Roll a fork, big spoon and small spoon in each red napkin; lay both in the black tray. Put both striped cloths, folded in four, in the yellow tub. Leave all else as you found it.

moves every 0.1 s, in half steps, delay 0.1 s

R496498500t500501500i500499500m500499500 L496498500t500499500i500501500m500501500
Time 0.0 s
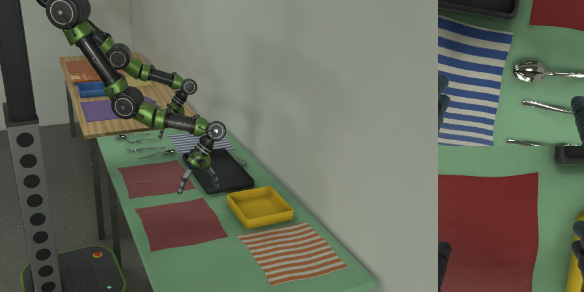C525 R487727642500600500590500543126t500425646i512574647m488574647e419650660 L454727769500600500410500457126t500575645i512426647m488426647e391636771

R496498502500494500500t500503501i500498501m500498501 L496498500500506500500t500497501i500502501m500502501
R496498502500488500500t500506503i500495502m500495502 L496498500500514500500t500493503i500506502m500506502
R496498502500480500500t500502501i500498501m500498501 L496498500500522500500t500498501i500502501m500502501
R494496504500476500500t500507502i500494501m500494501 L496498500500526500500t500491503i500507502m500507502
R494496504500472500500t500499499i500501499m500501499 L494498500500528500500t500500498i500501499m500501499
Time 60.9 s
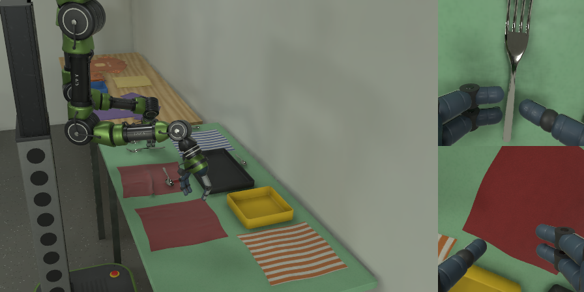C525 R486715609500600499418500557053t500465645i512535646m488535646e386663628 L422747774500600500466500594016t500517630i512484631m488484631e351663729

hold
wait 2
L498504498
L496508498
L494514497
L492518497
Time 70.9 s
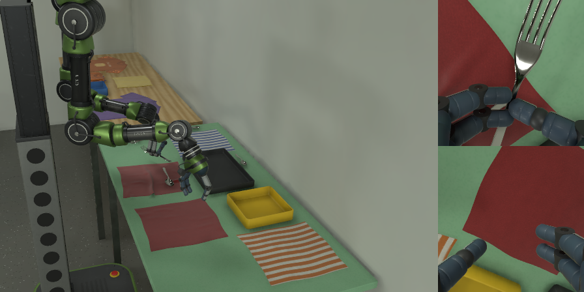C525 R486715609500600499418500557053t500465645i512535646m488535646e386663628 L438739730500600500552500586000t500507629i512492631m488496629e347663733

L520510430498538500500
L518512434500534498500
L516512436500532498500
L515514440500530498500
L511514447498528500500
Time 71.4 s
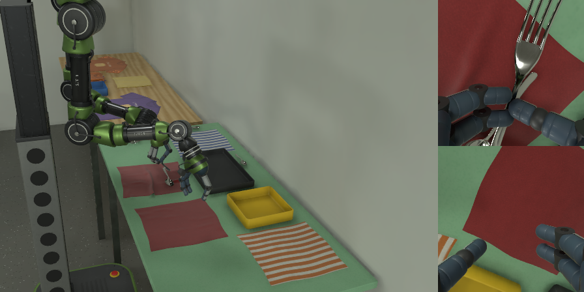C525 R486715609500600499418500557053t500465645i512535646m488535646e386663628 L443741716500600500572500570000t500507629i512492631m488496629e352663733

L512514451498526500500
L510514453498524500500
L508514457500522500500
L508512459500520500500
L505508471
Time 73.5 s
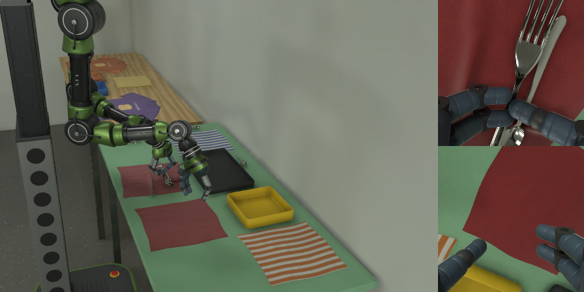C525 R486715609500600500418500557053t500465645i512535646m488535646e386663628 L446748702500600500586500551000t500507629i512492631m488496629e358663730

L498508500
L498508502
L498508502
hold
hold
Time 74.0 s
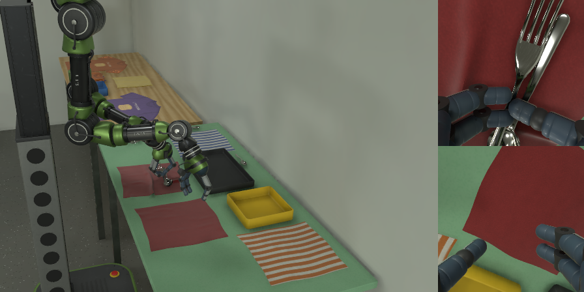C525 R486715609500600500418500557053t500465645i512535646m488535646e386663628 L446749702500600500586500551000t500507629i512492631m488496629e359663730

hold
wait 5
L496500500t500497498i500504498m500499500
Lt500503499i500498499m500494501
Lt500510501i500492500m500488502
Lt500513501i500489500m500487502
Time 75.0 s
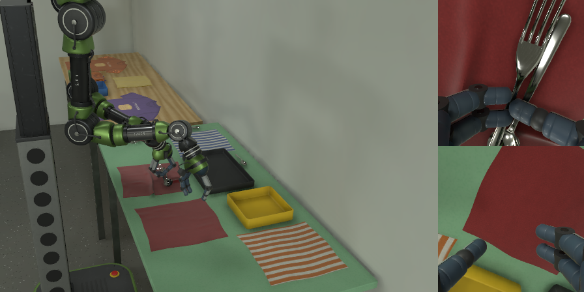C525 R486715609500600500418500557053t500465645i512535646m488535646e386663628 L446750702500600500586500551000t500508628i512491630m488493629e359663730

hold
hold
Lt500503500m500498500
Lt500501500
hold
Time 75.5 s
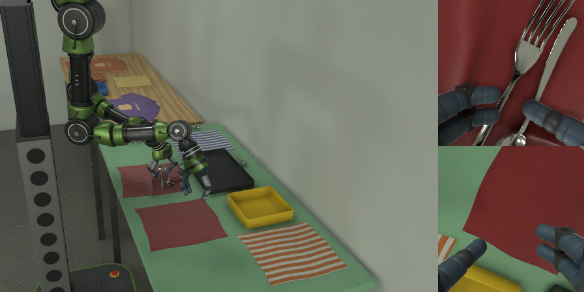C525 R486715609500600500418500557053t500465645i512535646m488535646e386663628 L446750702500600500586500551021t500520629i512481631m488482631e359663730

hold
hold
L498488500m500499500
L500478502500502500500t500501500i500498500m500498500
L500464502500504500500
L500458502t500502500i500498500m500498500
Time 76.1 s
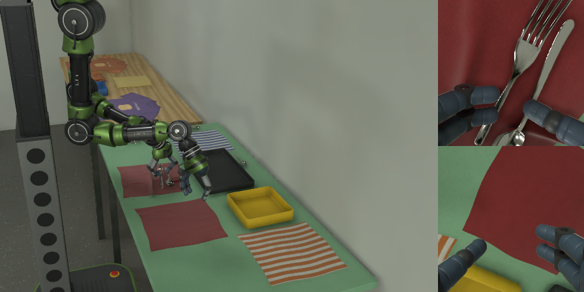C525 R486715609500600500418500557053t500465645i512535646m488535646e386663628 L446748702500600500586500550023t500521629i512480631m488481631e358663730

L500456502500504500500
L500462502500504500500
L498474502
L498486500
hold
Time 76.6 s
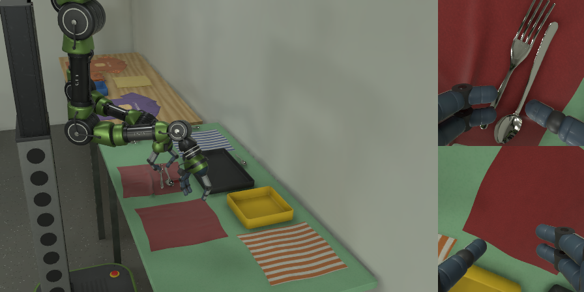C525 R486715609500600500418500557053t500465645i512535646m488535646e386663628 L446741703500600500588500548026t500522629i512479631m488479631e356663731

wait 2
L498498500
hold
Re500508500 Le496508502
Re502516500 L498498500e496516502
R498496500e502522500 Le494522503
R498496500e502526500 Le494526503
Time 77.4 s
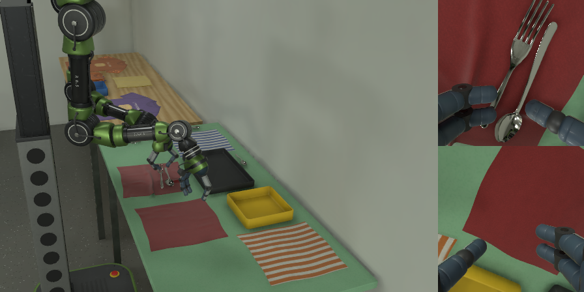C525 R486715609500600500418500557053t500465645i512535646m488535646e386664628 L446740703500600500588500548026t500522629i512479631m488479631e356664731

Re504530500 Le492530503
Re504536500 Le492536503
Re506542499 Le492542505
Re508546499 Le492546503
Re510550499 Le494548503
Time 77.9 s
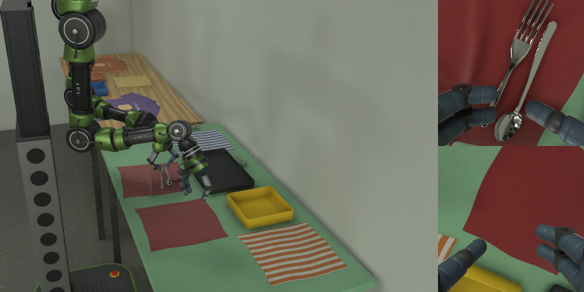C525 R486715609500600500418500557053t500465645i512535646m488535646e386670628 L447740702500600500588500548026t500522629i512479631m488479631e355670732

Re512552499 Le494552503
R498496500e514556499 Le494554503
Re516558499 Le496556502
Re518558498 L498498500e498558500
Re518558498 Le500558500
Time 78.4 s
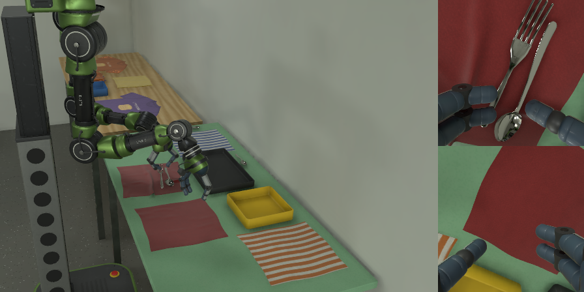C525 R486715609500600500418500557053t500465645i512535646m488535646e388680628 L447740702500600500588500548026t500522629i512479631m488479631e354680732

Re520558498 Le500558500
Re522558498 L498498500e502558500
Re524558498 Le504558498
Re526558498 Le506558497
Re528558498 Le508558497
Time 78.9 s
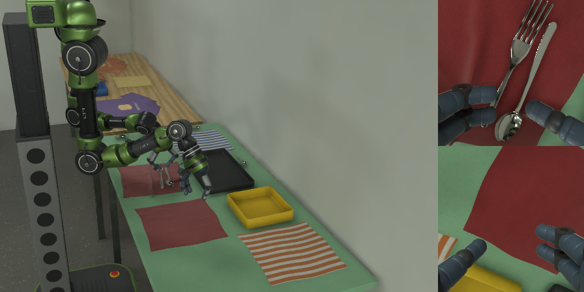C525 R486715609500600499418500557053t500465645i512535646m488535646e392692628 L447740702500600500588500548026t500522629i512479631m488479631e354692732

Re530558497 Le508558495
Re532556497 Le510558495
R498500500e534556497 Le512556495
Re536554497 Le512556495
Re536554497 L498500500e513556493
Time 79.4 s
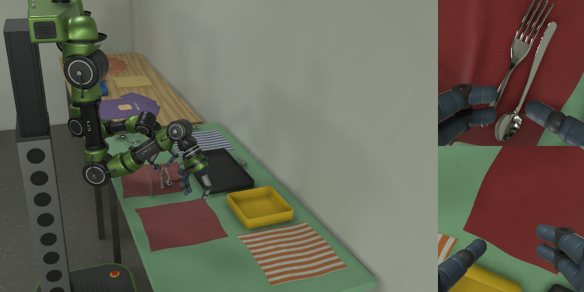C525 R486715609500600500418501557053t500465645i512535646m488535646e398703627 L446740702500600500588500548026t500522629i512479631m488479631e355703731

Re534550497 Le513552493
Re530542497 Le512544495
R496500502e526532498 Le510536495
Re520526498 L498500500e508528495
Le508522497
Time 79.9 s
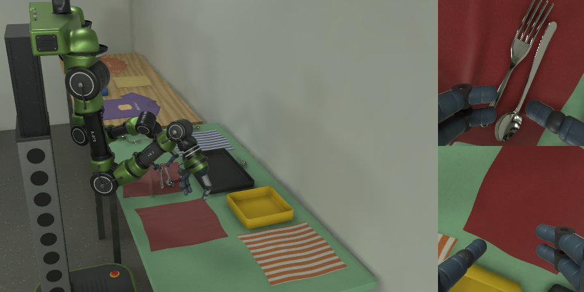C525 R486715609500600500418500557053t500465645i512535646m488535646e404712626 L446740702500600500588500548026t500522629i512479631m488479631e358713730

R498500500
hold
hold
hold
L515494511500502498500t500499500
L534488521i500501500
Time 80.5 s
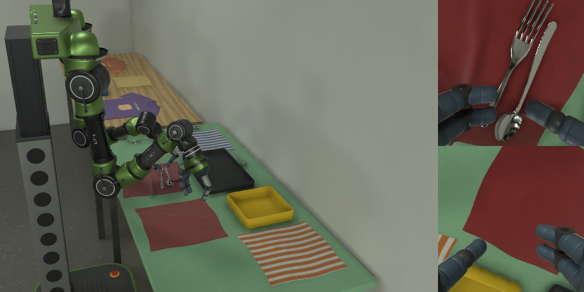C525 R486715609500600500418500557053t500465645i512535646m488535646e406715626 L447740702500600500588500548026t500522629i512479631m488479631e359715730

L553480531500504500500t500498499i500502499m500502499
L563478535500504500500t500500501i500501500m500501500
L570476538500506500500t500498499i500502499m500502499
L576476541t500500501i500500501m500500501
L582476547500506498500t500498499i500502500m500502500
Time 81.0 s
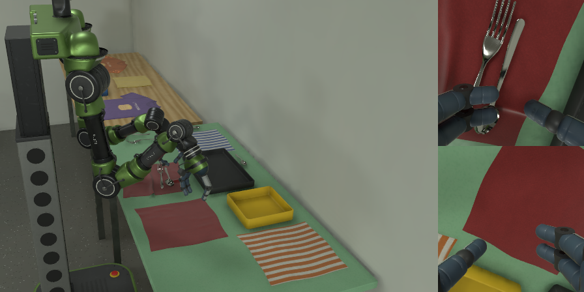C525 R486715609500600500418500557053t500465645i512535646m488535646e406715626 L456737707500600500589500546024t500521629i512480630m488480630e366715727

L589478552t500501500i500500501m500500501
L597484558500504498500t500499500i500501500m500501500
L604488561500504498500
L612494566500504500500
L616496568
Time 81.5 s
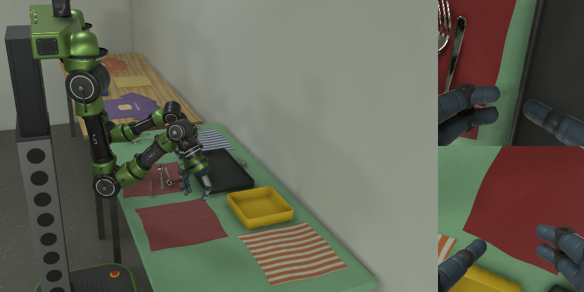C525 R486715609500600500418500557053t500465645i512535646m488535646e406715626 L475733717500600500590500543021t500520629i512481631m488481631e381712726

L619498572500504498500
L619500572
L617502572
L613502570500502498500
L606502567
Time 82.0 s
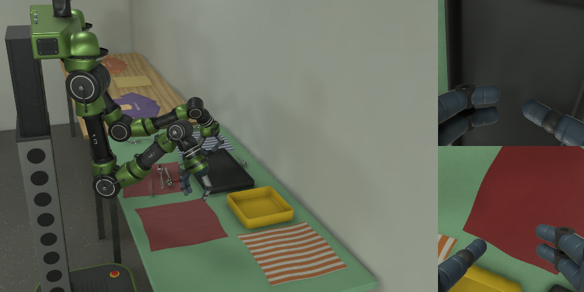C525 R486715609500600500418500557053t500465645i512535646m488535646e406715626 L498734730500600500591501541021t500519629i512481631m488481631e400704728

L600502561500502498500
L589506554
L581510549502502498500
L572520544502504498500
L566528538
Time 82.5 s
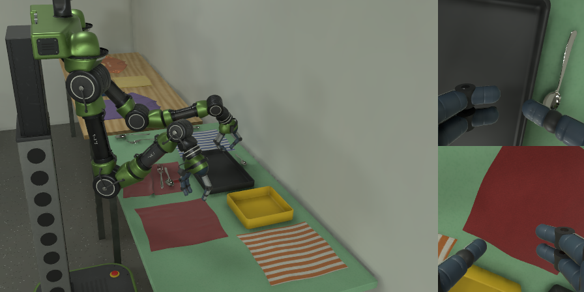C525 R486715609500600500418500557053t500465645i512535646m488535646e406715626 L519735742499600499592501540021t500519629i512481631m488481631e417693733

L557536535
L551536530500502498500
L534526521
L517514513
hold
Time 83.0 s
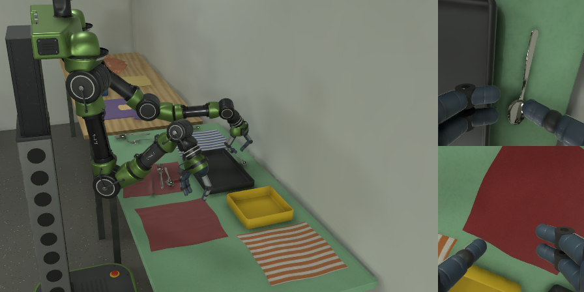C525 R486715609500600500418500557053t500465645i512535646m488535646e405715626 L531741749499600500593501538021t500519629i512481631m488481631e429681736

hold
hold
hold
L500504502500502498500t500499499i500501499m500501499
L503510506t500497499i500503499m500503499
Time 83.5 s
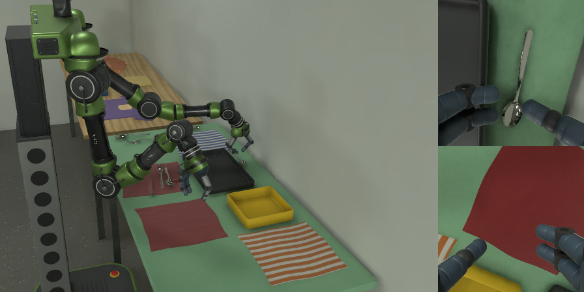C525 R486715609500600500418500557053t500465645i512535646m488535646e405715626 L531742749500600500593500538021t500519629i512481631m488481631e429681736

L505516508500504500500t500499500i500501500m500501500
L507518509500506500500t500498499i500502499m500502499
L507518509500506500500t500500501i500500501m500500501
L505516510500506500500t500498500i500502500m500502500
L503510506t500498501
